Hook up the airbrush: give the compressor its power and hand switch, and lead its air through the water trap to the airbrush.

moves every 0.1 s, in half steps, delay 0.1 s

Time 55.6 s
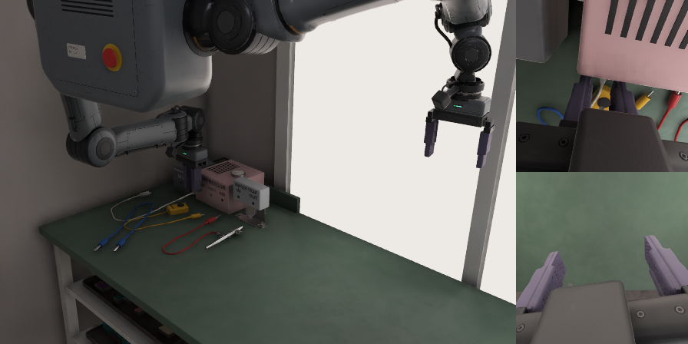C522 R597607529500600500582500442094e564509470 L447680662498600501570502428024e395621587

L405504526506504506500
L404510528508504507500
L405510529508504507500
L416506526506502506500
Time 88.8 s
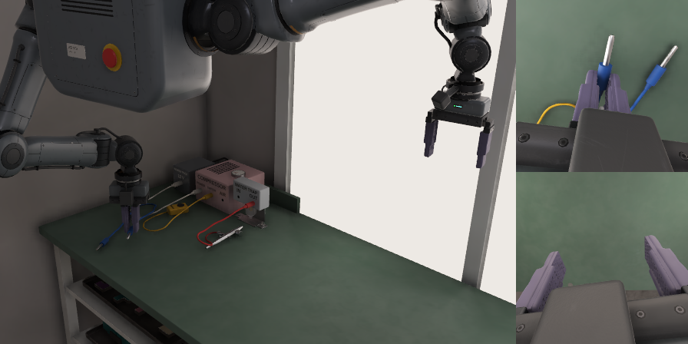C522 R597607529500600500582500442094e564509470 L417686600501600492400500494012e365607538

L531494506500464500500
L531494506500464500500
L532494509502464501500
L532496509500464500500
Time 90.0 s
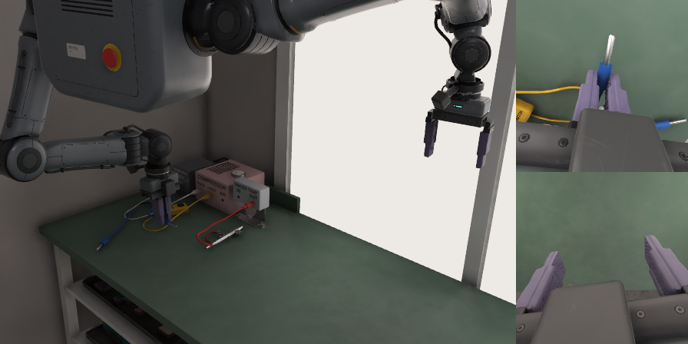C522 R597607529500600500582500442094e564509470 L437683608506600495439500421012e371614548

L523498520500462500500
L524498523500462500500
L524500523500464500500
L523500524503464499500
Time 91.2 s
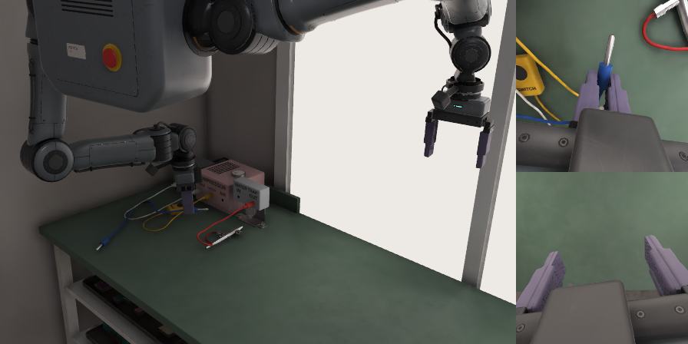C522 R597607529500600500582500442094e564509470 L452683624507600501519500402012e381620564

L520500525501464498500
L521504524500464500500
L520506525500464500500
L517510526500464500500
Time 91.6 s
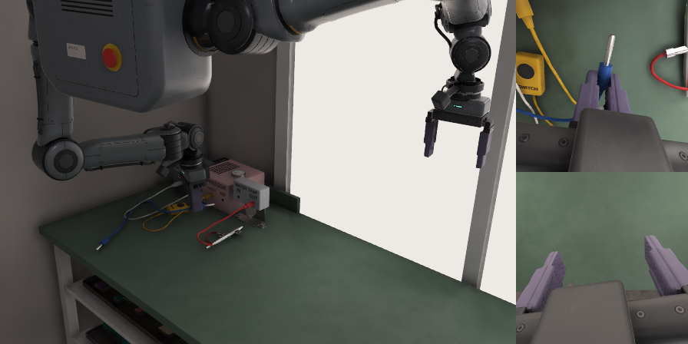C522 R597607529500600500582500442094e564509470 L457684630507600504546500411012e386621569

L516512525500464500500
L515512522500466500500
L514510520500470500500
L513506517500480500500e527500513
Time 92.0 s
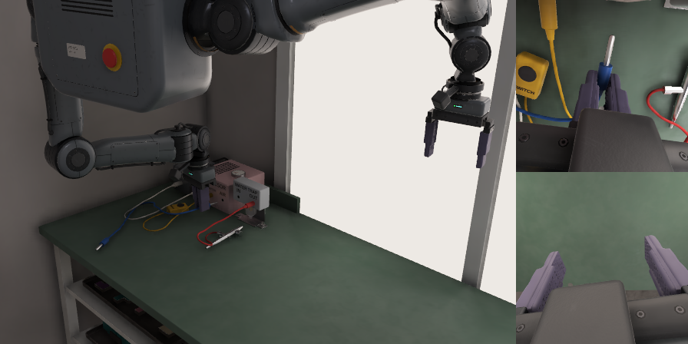C522 R597607529500600500582500442094e564509470 L460686634506600505565500424012e390621572

L513502517
L512502511
L505502507
L501500503
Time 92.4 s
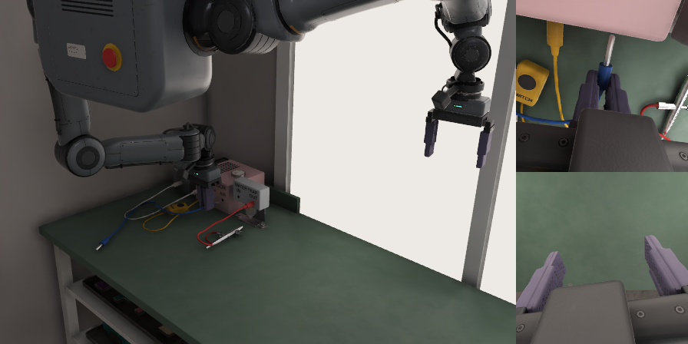C522 R597607529500600500582500442094e564509470 L463687637506600505570500428012e395621575

hold
L502500501
hold
hold
L501500503500498500500
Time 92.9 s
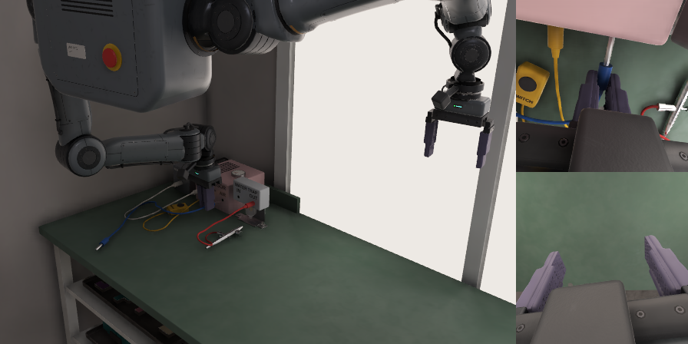C522 R597607529500600500582500442094e564509470 L463687637506600505570500428012e395621575

L503500506
L507500508
L509500508
L508498509
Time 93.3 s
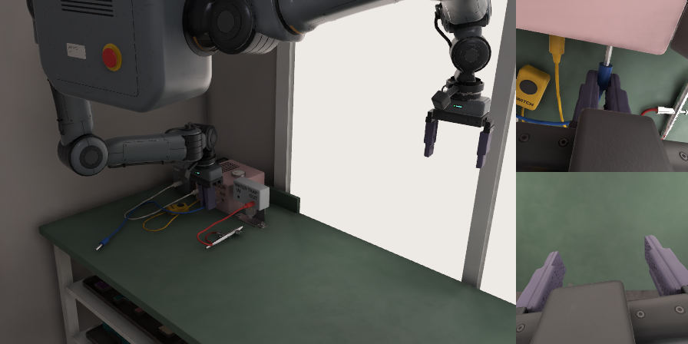C522 R597607529500600500582500442094e564509470 L464687639505600505570500429012e397621576

L508496509503500499500
hold
L504496505
hold
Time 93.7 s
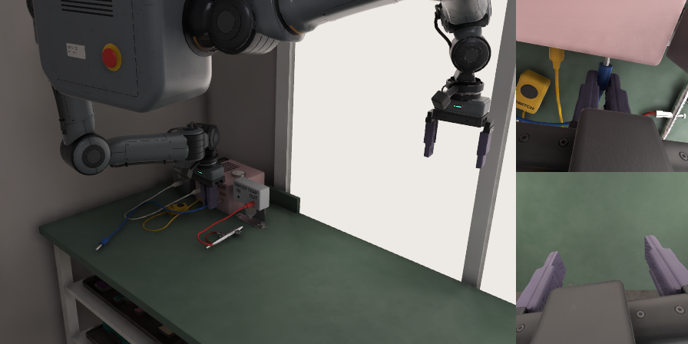C522 R597607529500600500582500442094e564509470 L465687640505600506570500429012e398621577

hold
L508498509
L516498516501500498500
L519496520
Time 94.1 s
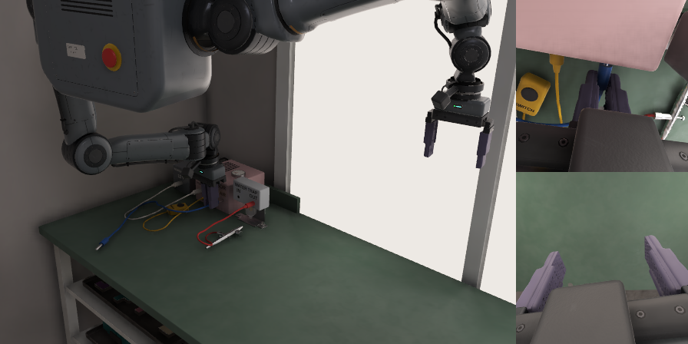C522 R597607529500600500582500442094e564509470 L466687641505600505570500429012e399621578

L523492525505500496500
L526490526
L525488525506500494500
L527488529508500493500
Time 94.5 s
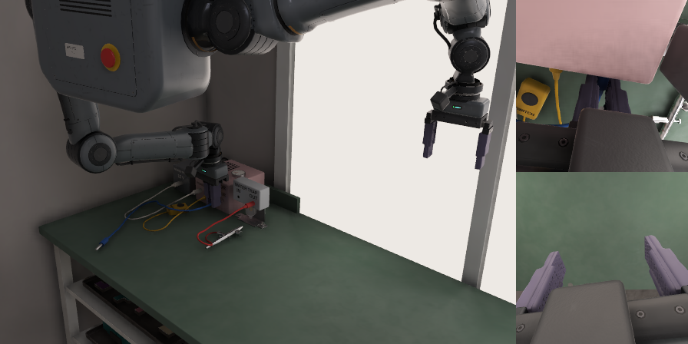C522 R596608528500600499582500442094e564509470 L467687642505600505570500429012e402621580

L529486530509500492500
L530486533
L533486535
L535484536
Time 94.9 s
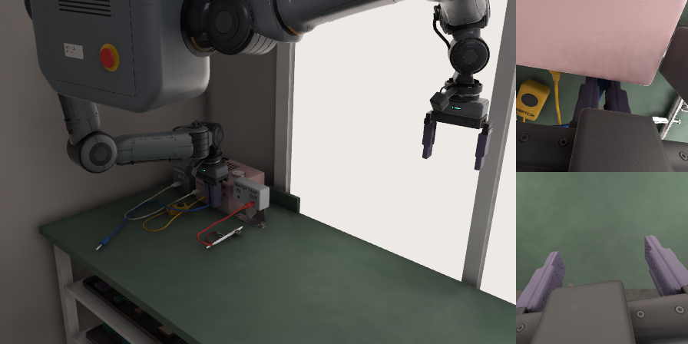C522 R596608528500600499582500442094e564509470 L468687643505600505570500429012e402621580

L535484536
L533484535
L533484535509500492500
L533484535
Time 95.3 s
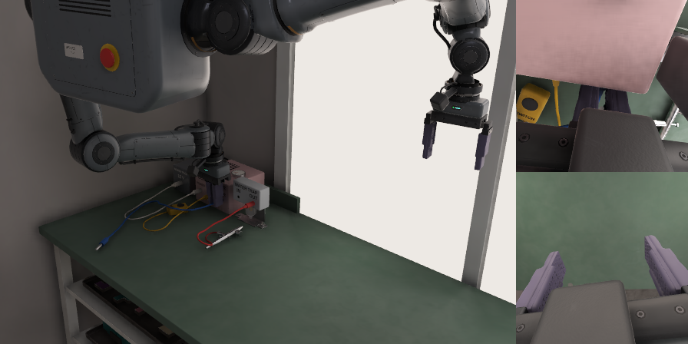C522 R596608528500600499582500442094e564509470 L469687644505600505570500429012e403621581

L533484535
hold
L530484533
L521488524507500495500
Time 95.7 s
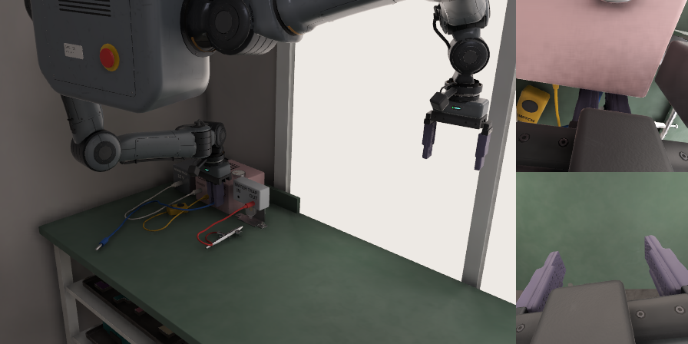C522 R596608528500600499582500442094e564509470 L469687644505600505570500429012e404621581

L511494513504500498500
L504498505501500498500
L498500499500500500500
L497502498
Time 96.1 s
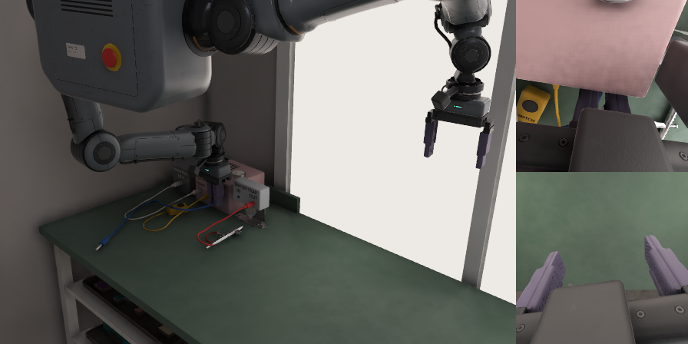C522 R597607529500600500582500442094e564509470 L469687644505600505570500429012e403621581

hold
hold
L497500498499500502516
hold
hold
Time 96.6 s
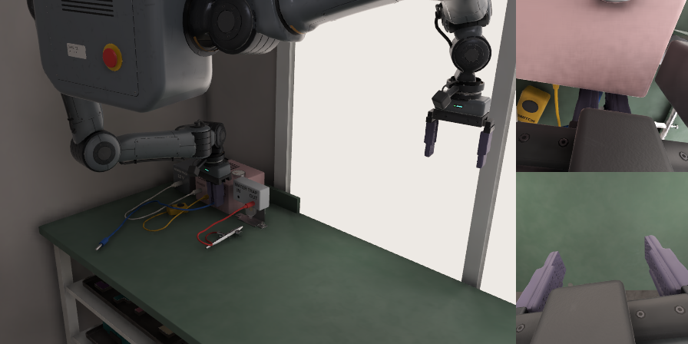C522 R597607529500600500582500442094e564509470 L469687644505600505570500429012e402621581

L497502498
hold
hold
L499488497
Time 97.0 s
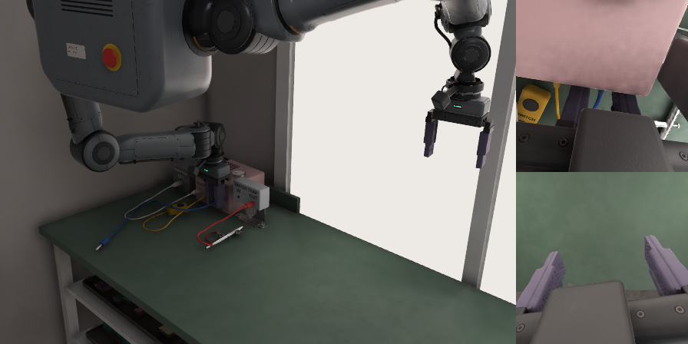C522 R597607529500600500582500442094e564509470 L469687644505600505570500429028e402621581

L494470494
L487462490500506500500
L479464484500514500500
L472474480500524500500
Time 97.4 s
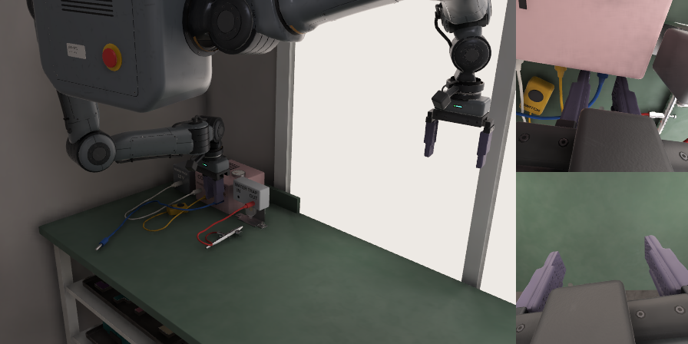C522 R597607529500600500582500442094e564509470 L467681642505600505568500427028e396621581

L468488479500532500500
L465498480501536503500
L467502481501536503500
L468502479500536500500
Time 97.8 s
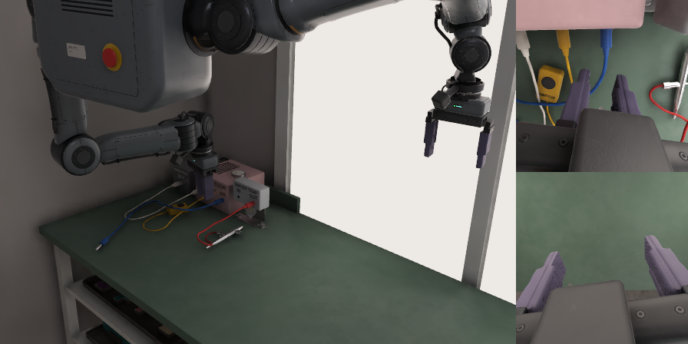C522 R597607529500600500582500442094e564509470 L460678638505600504548501412028e389622576

L466502479500536500500
L466502479501536503500
L465502480501536503500
L465502480500536500500
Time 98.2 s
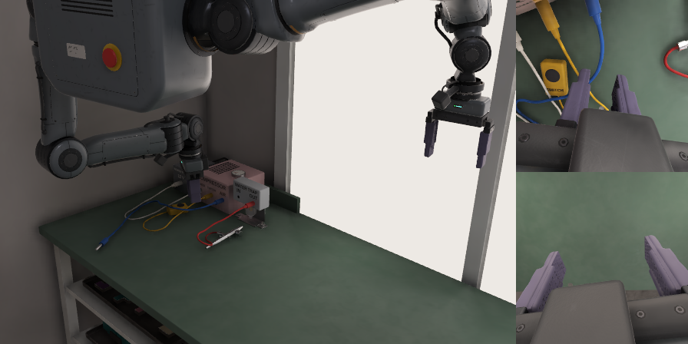C522 R597607529500600500582500442094e564509470 L452678633505600503522502402028e383621569

L467502477500534500500
L467502477502534501500
L465502480501536503500
L465502480501536503500
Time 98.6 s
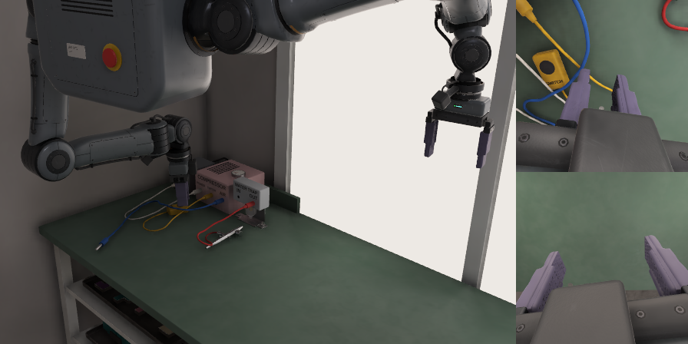C522 R597607529500600500582500442094e564509470 L445679628505600502495503400028e378619562

L468502479500536500500
L466502479500536500500
L466502479501536503500
L465502480501536503500
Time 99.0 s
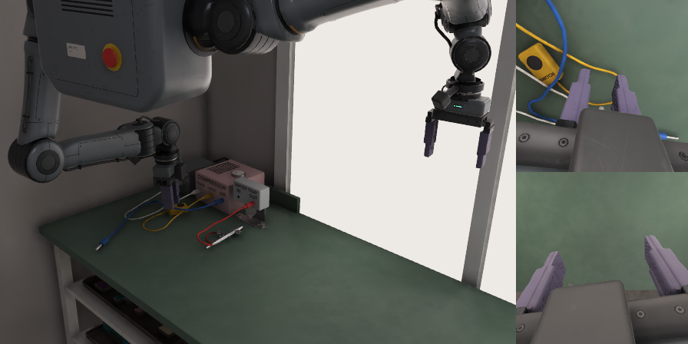C522 R597607529500600500582500442094e564509470 L437679624505600501467503406028e374617554

L465502480500534500500
L466502479500534500500
L466502479501536503500
L465502480501536503500
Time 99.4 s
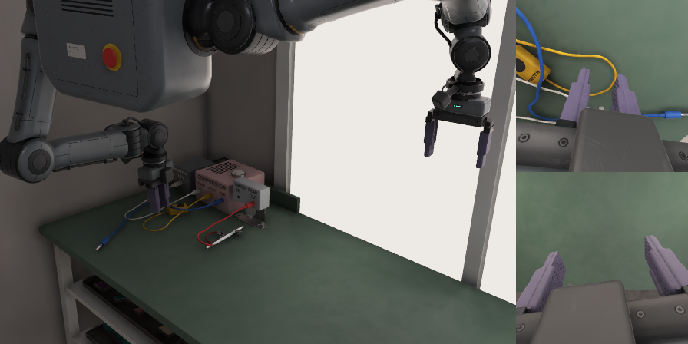C522 R597607529500600500582500442094e564509470 L430680619504600500443503418028e372614547

L465502480502536501500
L467502477500536500500
L466502479499536502500
L465502480502536501500
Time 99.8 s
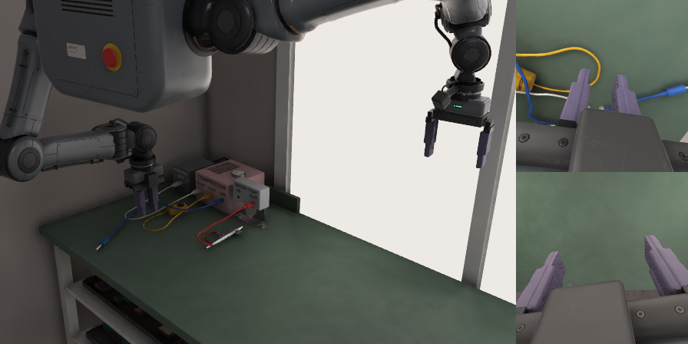C522 R597607529500600500582500442094e564509470 L422680614503600500422502437028e370610541

L465502480502534501500
L464502478499534502500
L468504479499536502500
L468504479500536500500
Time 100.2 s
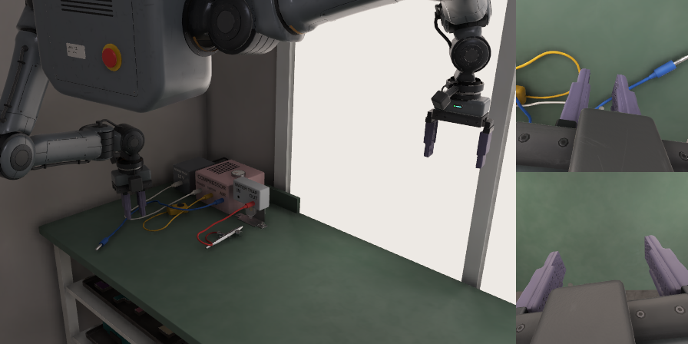C522 R597607529500600500582500442094e564509470 L415681610502600499408502460028e367607535

L463502479502536501500e484480475
L465502480502536501500e481480477
L466502479501536503500e479480484
L467502481499536502500e477482487
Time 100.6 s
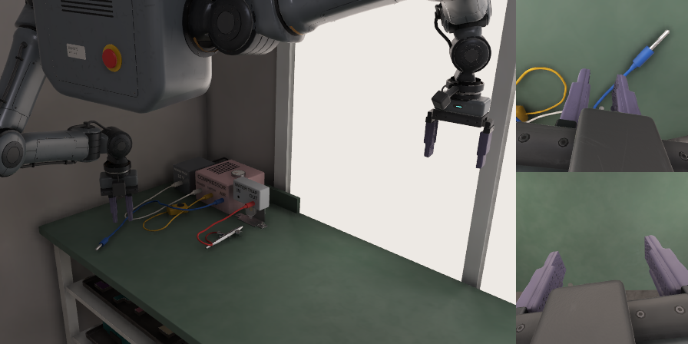C522 R597607529500600500582500442094e564509470 L407681605501600500401501487028e364602530

L465502480500534500500
L469502482500532500500
L473502482501528503500
L479502488502522501500
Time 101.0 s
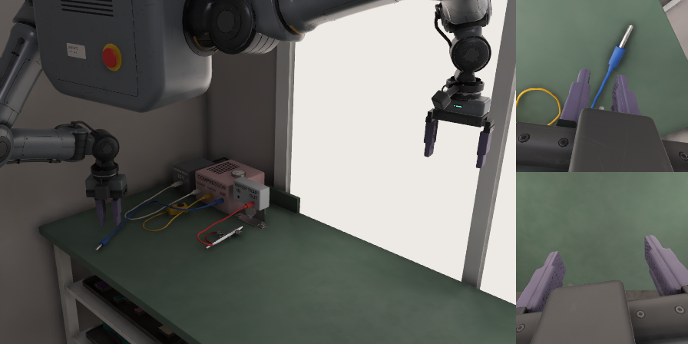C522 R597607529500600500582500442094e564509470 L400682601500600500401500513028e356598530

L486502492500514500500
L494502494
L499500497500502500500
L498500499500502500500
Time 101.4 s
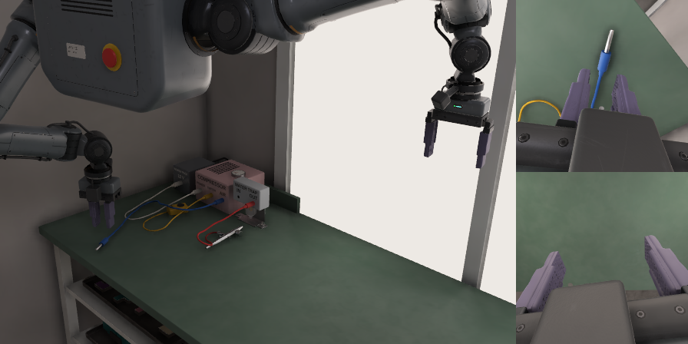C522 R597607529500600500582500442094e564509470 L397682599500600500402500522028e353596531

hold
hold
hold
hold
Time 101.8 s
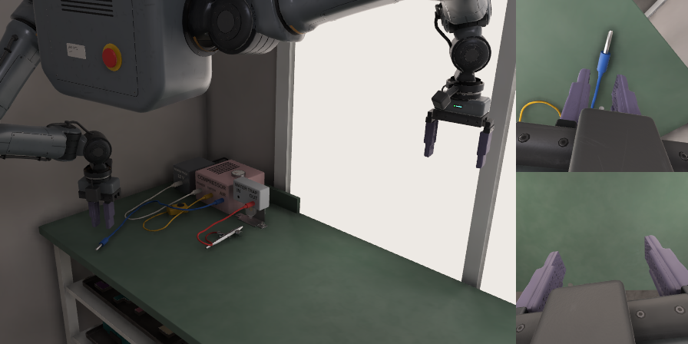C522 R597607529500600500582500442094e564509470 L397682599500600500403500523028e353596530

L499520502500502500500
L501540503500504500500
L498548503e468506540
L499546502500502500500
